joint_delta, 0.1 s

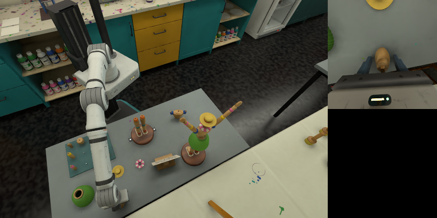R joints 40 75 46 1 59 -5, 624 -466 739, 0 1 -100, 57 82 1, 62. Torso joints 487. Base. Camera 843 -414 1662, -35 46 -82, 79 61 1

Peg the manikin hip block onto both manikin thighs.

R500499500500501500465 B500500500
